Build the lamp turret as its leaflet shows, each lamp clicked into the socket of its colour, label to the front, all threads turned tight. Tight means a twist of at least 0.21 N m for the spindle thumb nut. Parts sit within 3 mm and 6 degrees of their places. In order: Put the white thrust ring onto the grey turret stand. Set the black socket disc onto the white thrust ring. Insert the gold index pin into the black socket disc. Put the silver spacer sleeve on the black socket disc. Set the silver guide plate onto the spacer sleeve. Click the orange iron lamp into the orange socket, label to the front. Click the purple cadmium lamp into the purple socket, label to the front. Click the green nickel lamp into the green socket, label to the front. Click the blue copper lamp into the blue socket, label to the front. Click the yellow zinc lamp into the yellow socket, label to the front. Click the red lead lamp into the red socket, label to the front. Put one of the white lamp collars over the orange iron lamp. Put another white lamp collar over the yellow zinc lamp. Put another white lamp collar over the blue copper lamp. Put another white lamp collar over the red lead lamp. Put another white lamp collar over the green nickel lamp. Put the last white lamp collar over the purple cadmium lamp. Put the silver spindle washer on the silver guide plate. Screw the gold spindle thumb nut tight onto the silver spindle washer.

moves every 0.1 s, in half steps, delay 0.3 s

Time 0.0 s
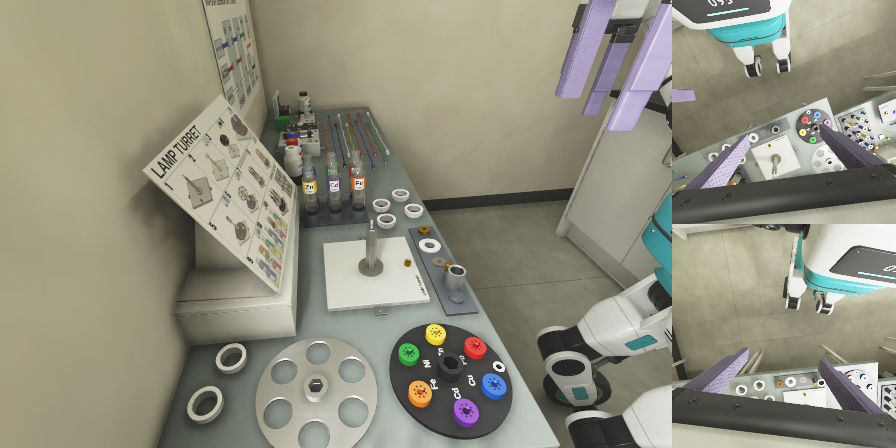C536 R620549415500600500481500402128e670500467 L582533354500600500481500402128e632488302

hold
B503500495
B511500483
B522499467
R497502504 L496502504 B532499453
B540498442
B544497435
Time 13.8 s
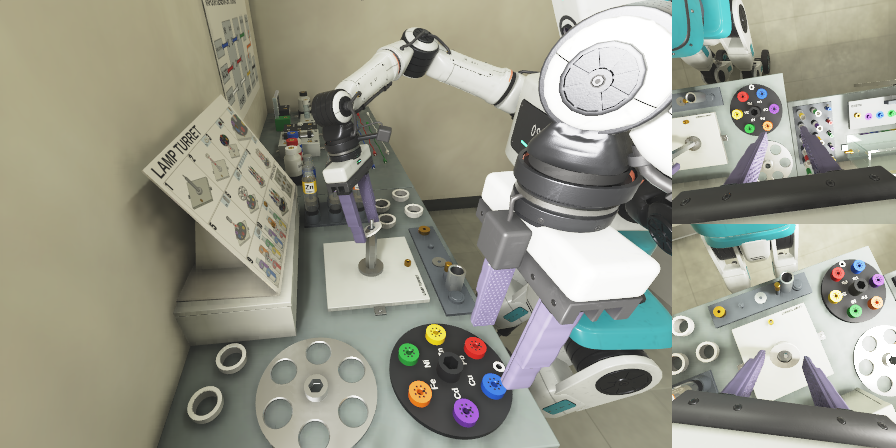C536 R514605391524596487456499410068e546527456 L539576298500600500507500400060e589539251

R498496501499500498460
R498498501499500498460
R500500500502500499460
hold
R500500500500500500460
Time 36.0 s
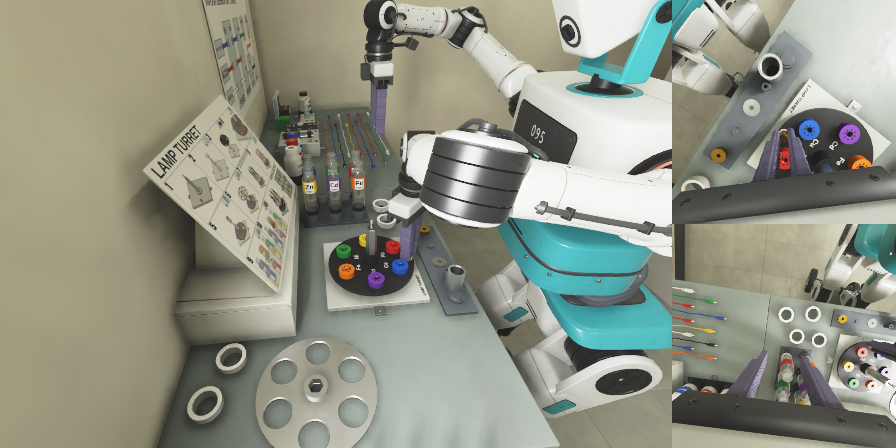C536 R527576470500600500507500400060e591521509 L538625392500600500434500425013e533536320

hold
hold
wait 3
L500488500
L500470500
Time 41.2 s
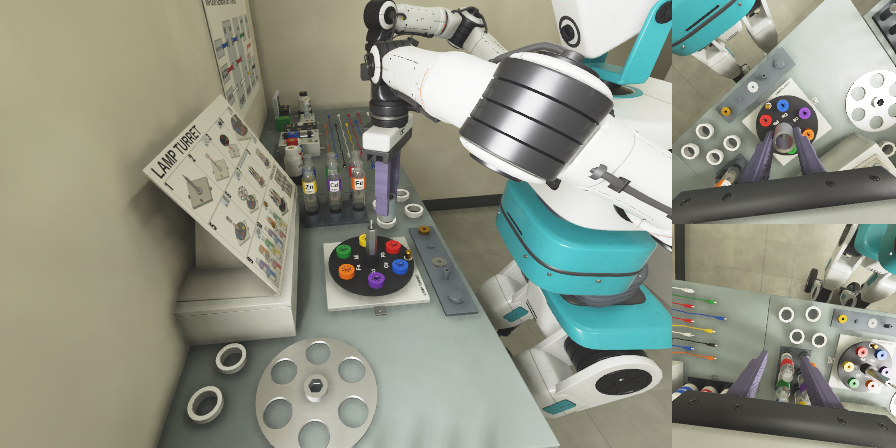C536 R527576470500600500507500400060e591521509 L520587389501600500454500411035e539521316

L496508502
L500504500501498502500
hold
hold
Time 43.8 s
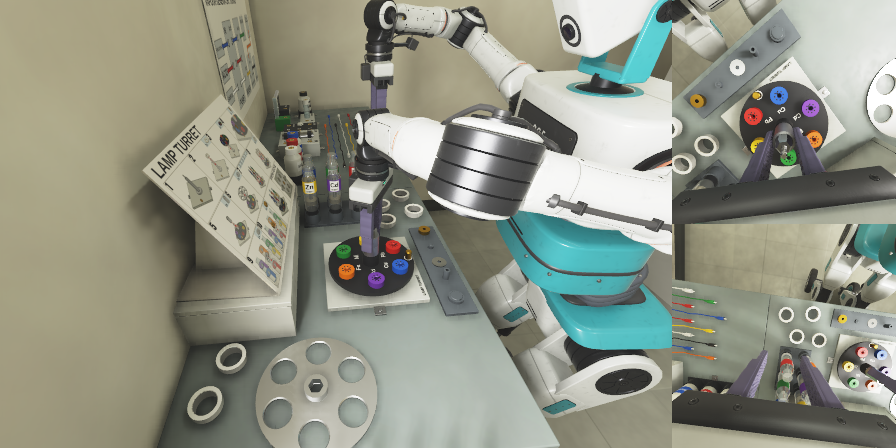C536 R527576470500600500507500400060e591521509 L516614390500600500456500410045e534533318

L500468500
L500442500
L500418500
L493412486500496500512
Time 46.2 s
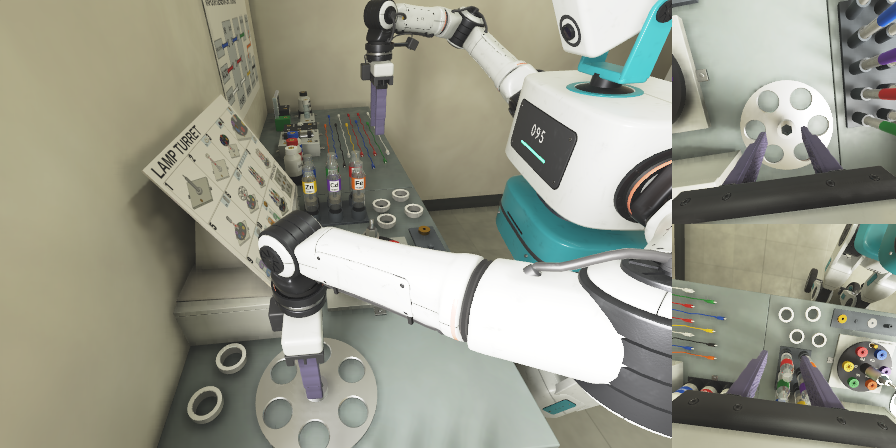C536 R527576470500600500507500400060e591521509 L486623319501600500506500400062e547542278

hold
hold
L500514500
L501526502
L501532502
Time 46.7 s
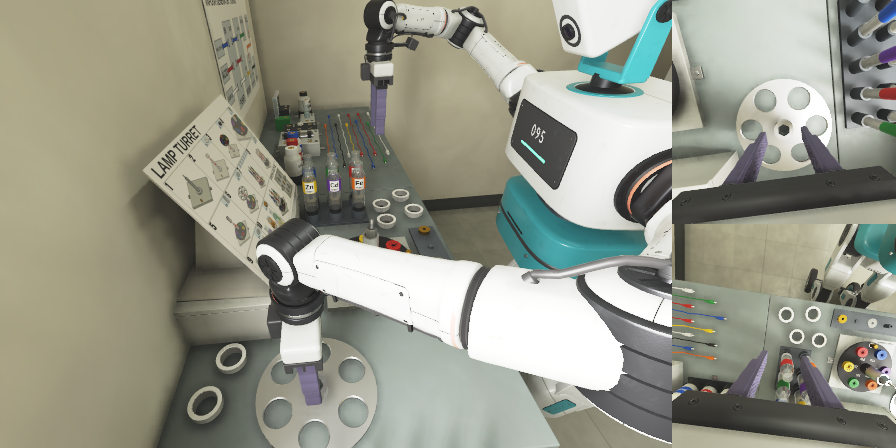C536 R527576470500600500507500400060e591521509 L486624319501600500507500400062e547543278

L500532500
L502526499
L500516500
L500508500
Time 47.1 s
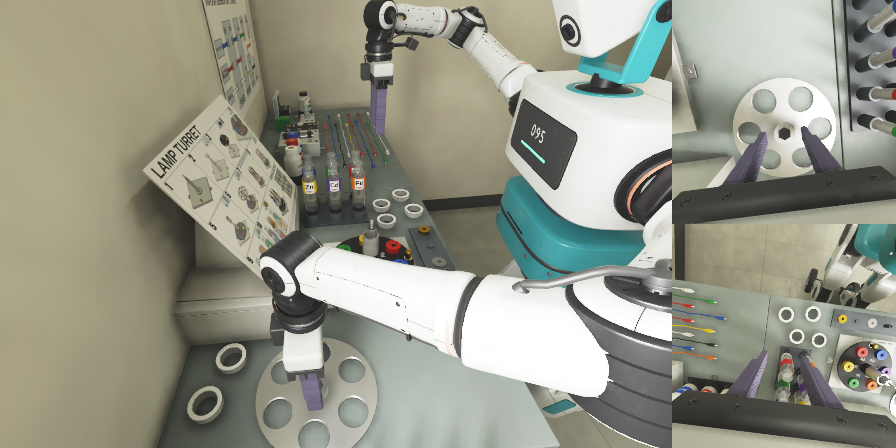C536 R527576470500600500507500400060e591521509 L486631319501600500507500400062e546546278

hold
hold
L500500500501498502460
L500500500501498502460
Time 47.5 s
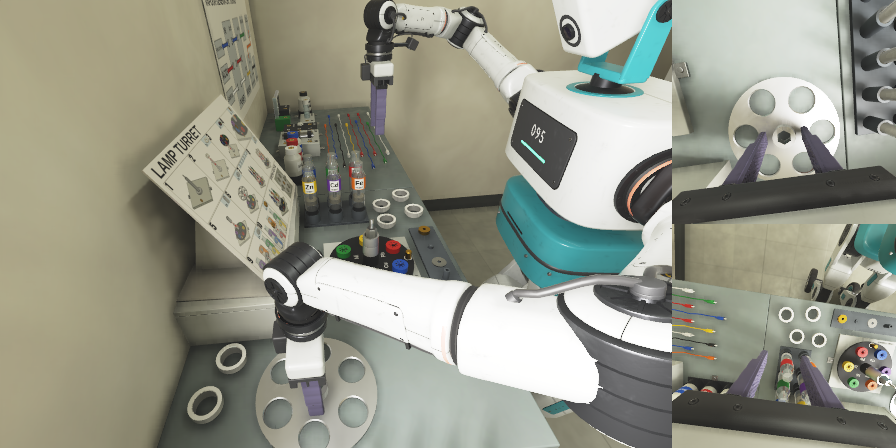C536 R527576470500600500507500400060e591521509 L486633319501600500507500400062e546547278

L500500500500500500460
L500500500500502500460
L500500500500500500461
hold
L500490500
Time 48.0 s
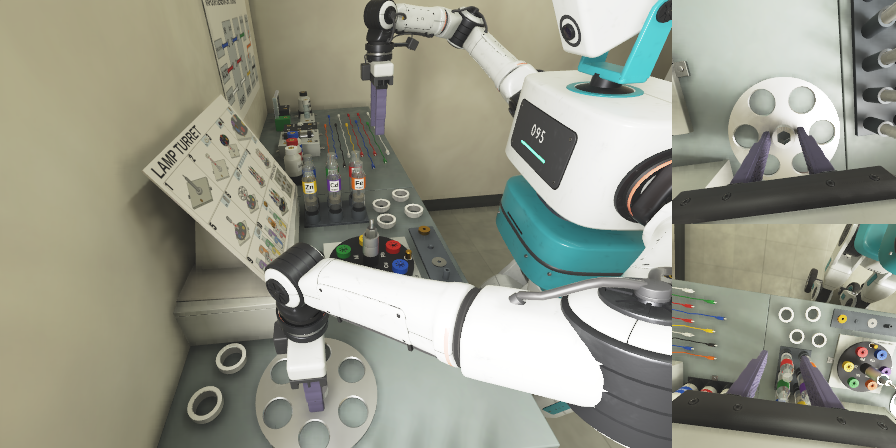C536 R527576470500600500507500400060e591521509 L486633319500600500507500400039e546547278

L500472500
L504444503
L512416505
L524406512e516458492
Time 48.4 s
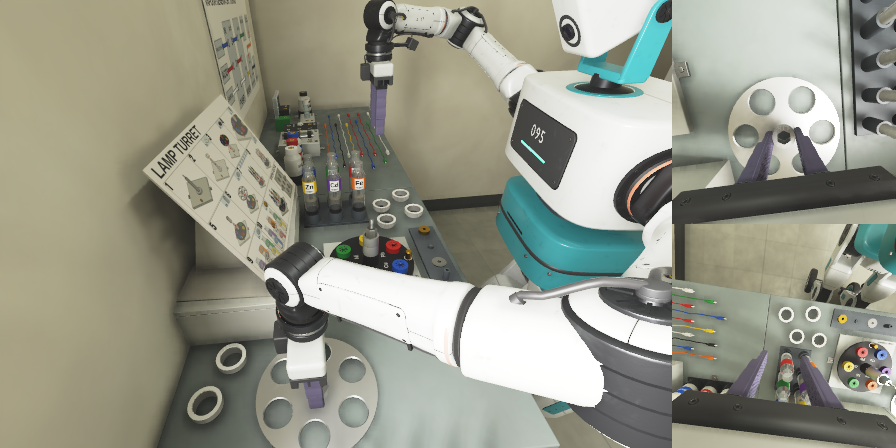C536 R527576470500600500507500400060e591521509 L486631319500600500507500400039e547546277

L538410526500498500500e517456494
L546422542e513460500
L547430557500496500500
L544440570
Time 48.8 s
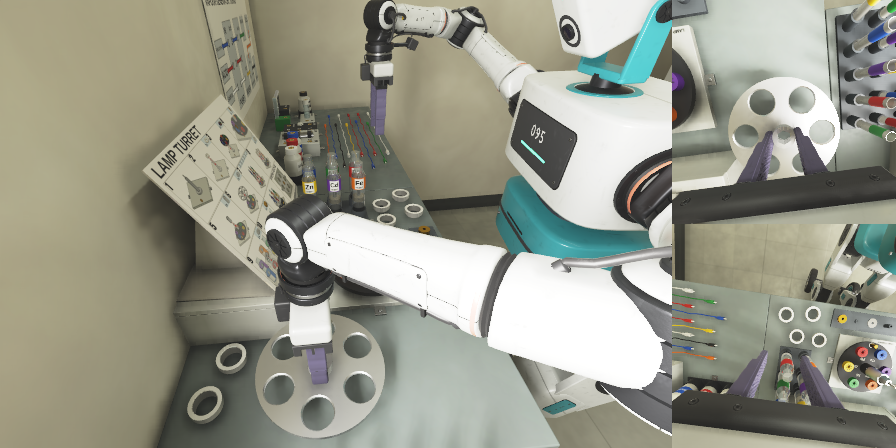C536 R527576470500600500507500400060e591521509 L491612322500600500508500400039e550538275

L539448579499498498500
L536456585499498498500
L534462590500498500500e479468548
L531470594502498499500e479468553
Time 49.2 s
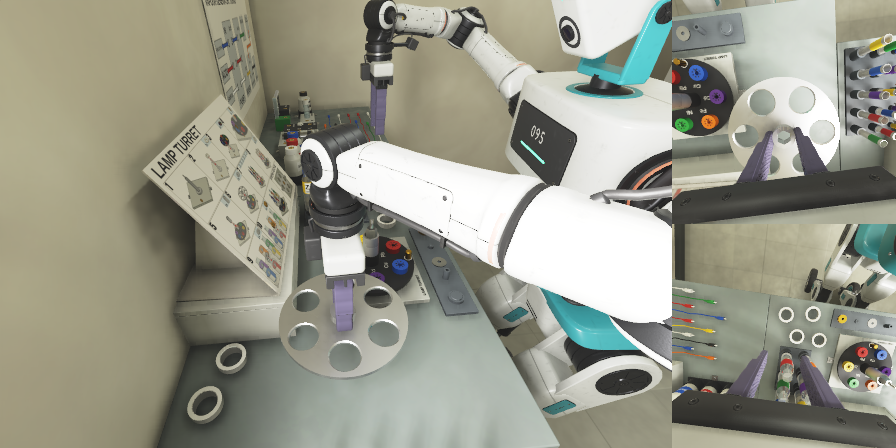C536 R527576470500600500507500400060e591521508 L501599336500600500510500401039e550531279

L528474596502496499500e479474560
L526478597e479478564
L526484597500498500500e480480571
L524488597e481484574
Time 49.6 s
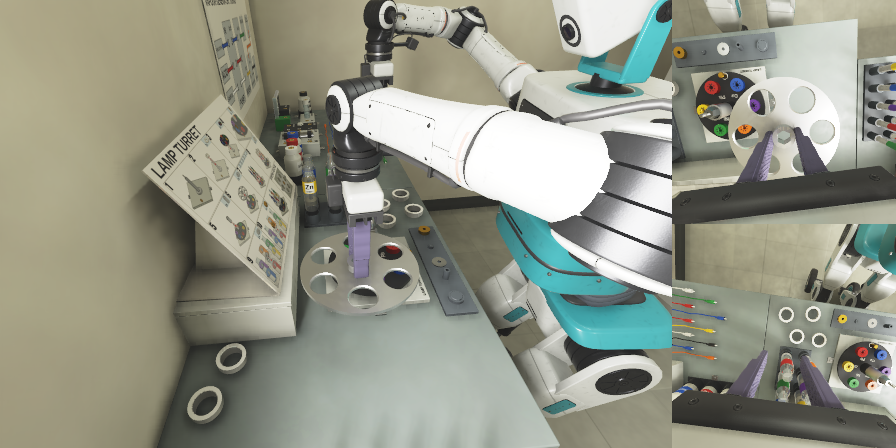C536 R527576470500600500507500400060e591521509 L508592357500600500513500401039e545524292

L522494598503498501500e483488578
L517498588e487492572
L514502569500498500500
L510506547500498500500
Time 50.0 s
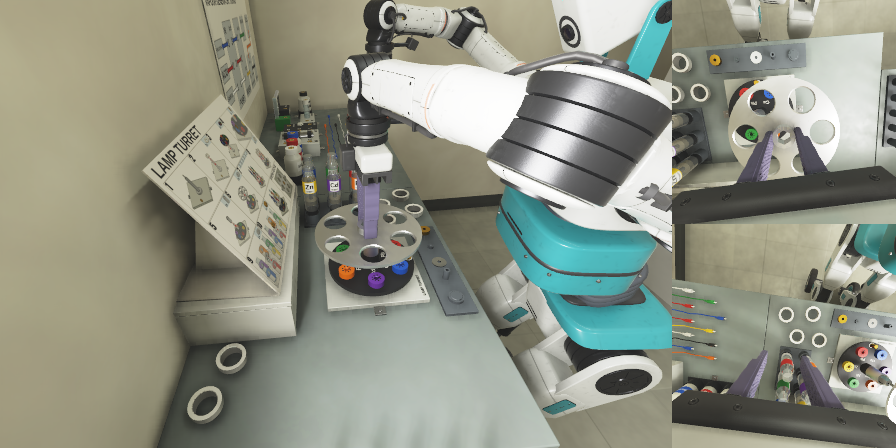C536 R527576470500600500507500400060e591521509 L513590378500600500514500401039e540520309

L504506525
L501502511
L500500504
L501500502
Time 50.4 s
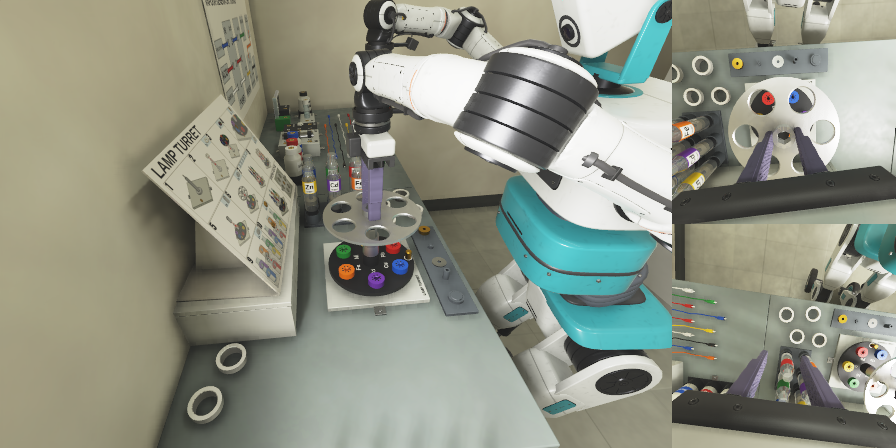C536 R527576470500600500507500400060e591521509 L515592390500600500516499401039e539520319

hold
hold
hold
L500516500
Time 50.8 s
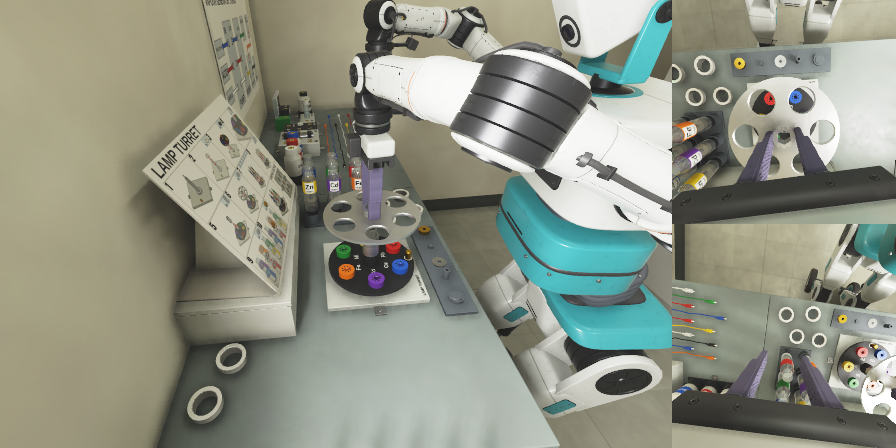C536 R527576470500600500507500400060e591521509 L516592390500600500516500401039e539521319

L502532499
L502534499
L500524500503500501500
L500520500
L502518499500500500500
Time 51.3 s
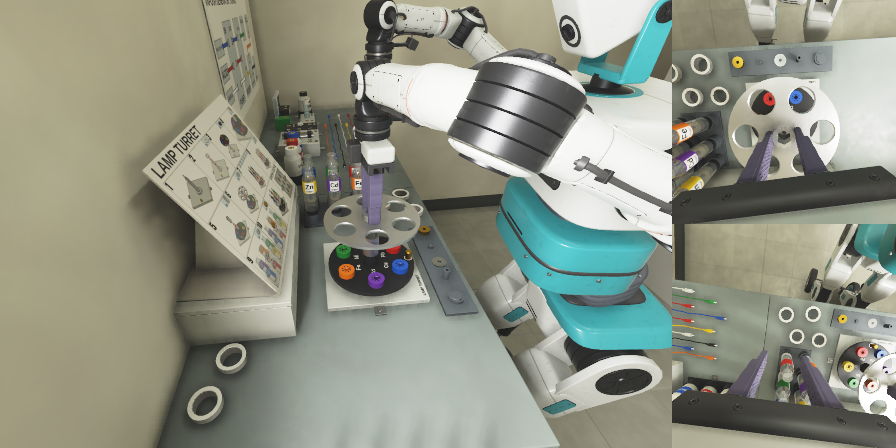C536 R527576470500600500507500400060e591521509 L516597390500600500516500401039e537523319

L500516500
L500514500
L500514500
L500514500
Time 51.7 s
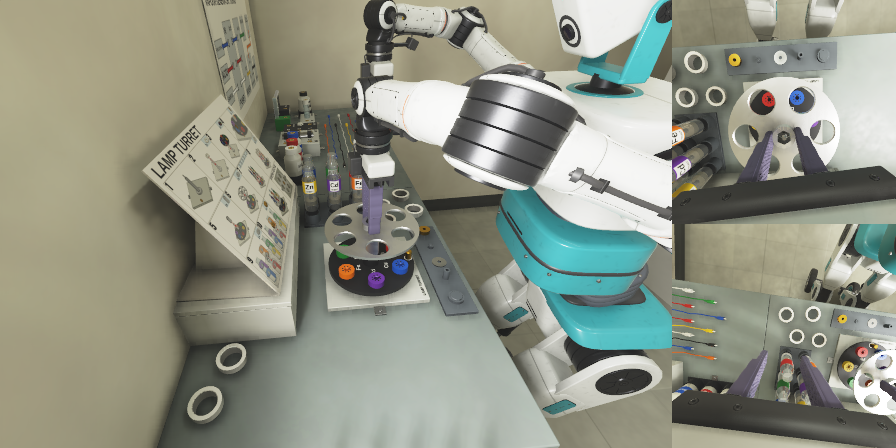C536 R527576470500600500507500400060e591521509 L516602390500600501516500401039e536525318

hold
hold
L500504500500500500517
hold
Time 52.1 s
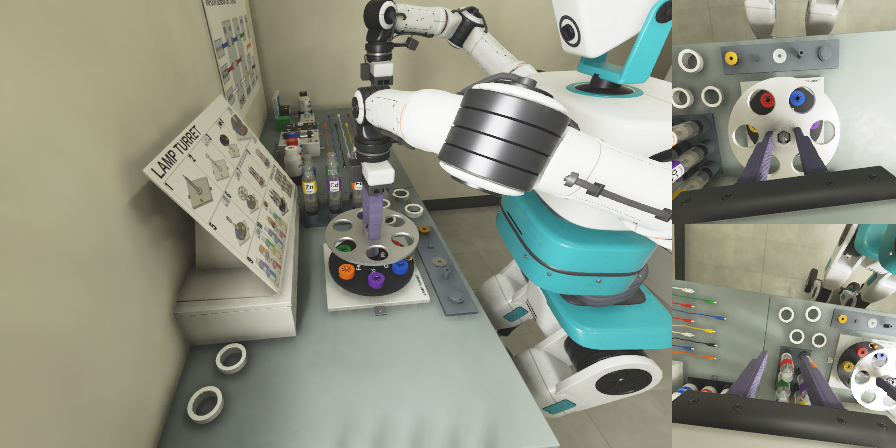C536 R527576470500600500507500400060e591521509 L516605390500600500516500401039e536526318

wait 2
L500502500
hold
R500498500500502500492 L500498500
R498494496500512500500 L500480500
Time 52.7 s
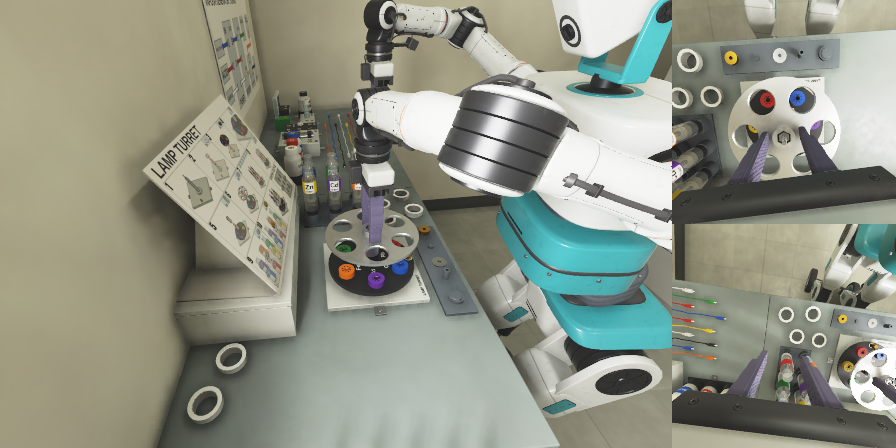C536 R527576470500600500507500400060e591521509 L516605390500600500516500401056e536527318

R496490491500522500500 L500458496500500500504e512474496
R488492481500536500500 L507442474
R482496473500550500500 L514436448500502500500
R478502466500556500500 L519444426
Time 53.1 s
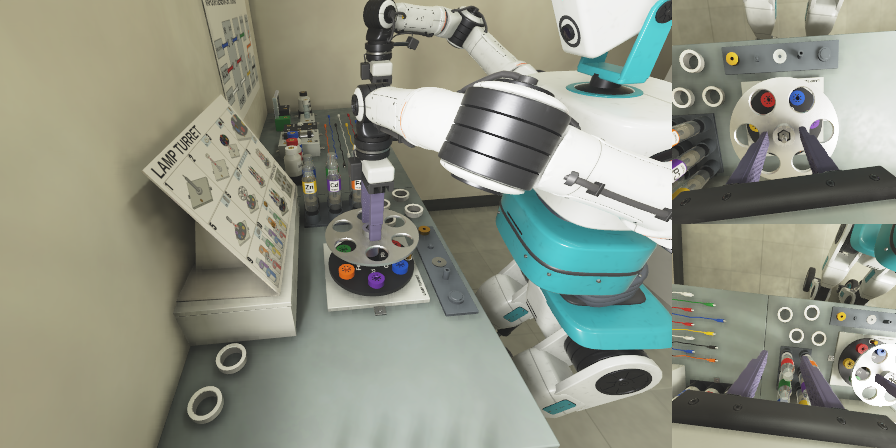C536 R527575469500600500498500400060e590520508 L516601390500600500515500401056e537524318

R477508467500556500500e478478473 L522456411499502498500
R477510467500556500500e479478472 L526466404499502498500
R479510468500556500500e480480474 L525470402500504500500
R479514468498556501500e481484476 L526474400
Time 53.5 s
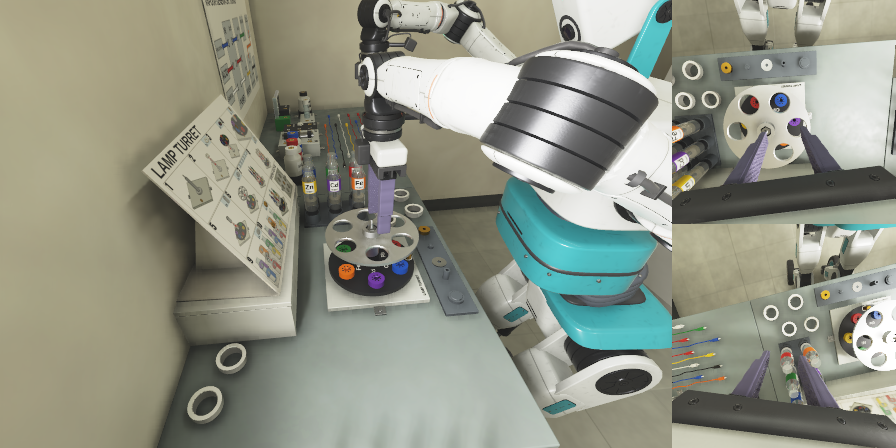C536 R522576463500600500459500409052e585516503 L520589375500600501514501401060e543519303

R479516471499558503500e478496482 L526476400497502499500
R479516471501558502500e472506485 L526478400496502497500
R480518470500556500500 L526480400
R480520470500556500500 L525482398499502498500
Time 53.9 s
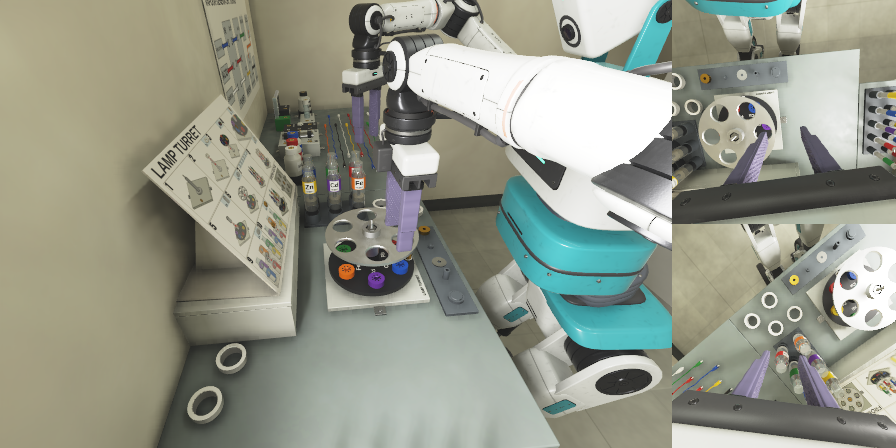C536 R518578456500600500424500435052e580513497 L525583353499600501512501401060e553520282

R482520473501554502500 L525482398497504499500e563530430
R485520479501548502500 L525484398497504499500e565532438
R490520485498538501500e485512496 L526486400e566540444
R494514492498524501500e489518505 L525488398497502499500e564546450
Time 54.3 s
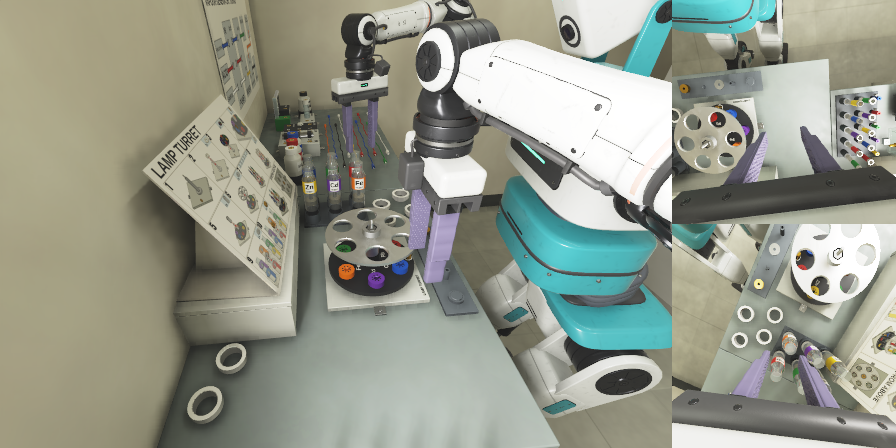C536 R513583449500600501404501472052e575512492 L531578331500600501510501400060e566526266

R496508497500512500500 L524490401e561548456
R499504498500506500500 L522494415497502499500
L518500433
L510502457
